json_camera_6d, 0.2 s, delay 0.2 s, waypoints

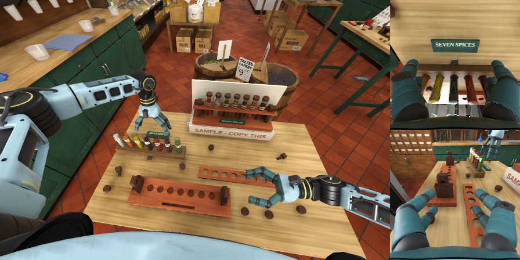R 195 196 480, -95 7 29, 12 -79 60, 70, tips 19 -43 131, 19 43 132, -19 43 131, -19 -43 131. L -193 -7 641, -4 76 65, 99 11 -7, 112, tips 19 72 128, 19 -73 128, -19 -72 128, -19 72 128. Base. Head 7 52. Camera 588, 0 -61 -79
{"right": {"position": [0.195, 0.196, 0.480], "rotation": [-0.271, -0.612, -0.743, 0.122, -0.787, 0.604], "gripper": 0.070, "thumb": [0.019, -0.043, 0.131], "index": [0.019, 0.043, 0.132], "middle": [-0.019, 0.043, 0.131], "ring": [-0.019, -0.043, 0.131]}, "left": {"position": [-0.193, -0.007, 0.641], "rotation": [0.121, -0.644, 0.755, 0.992, 0.109, -0.065], "gripper": 0.112, "thumb": [0.019, 0.072, 0.128], "index": [0.019, -0.073, 0.128], "middle": [-0.019, -0.072, 0.128], "ring": [-0.019, 0.072, 0.128]}, "base": [0.000, 0.000, 0.000], "head": [0.122, 0.913]}

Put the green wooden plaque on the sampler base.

{"right": {"position": [0.195, 0.196, 0.480], "rotation": [-0.277, -0.611, -0.742, 0.120, -0.788, 0.604], "gripper": 0.070, "thumb": [0.019, -0.043, 0.131], "index": [0.019, 0.044, 0.132], "middle": [-0.019, 0.043, 0.131], "ring": [-0.019, -0.043, 0.132]}, "left": {"position": [-0.193, 0.007, 0.660], "rotation": [0.107, -0.654, 0.749, 0.994, 0.097, -0.057], "gripper": 0.112, "thumb": [0.019, 0.072, 0.127], "index": [0.019, -0.072, 0.128], "middle": [-0.019, -0.072, 0.128], "ring": [-0.019, 0.071, 0.127]}, "base": [0.000, 0.000, 0.001], "head": [0.122, 0.913]}
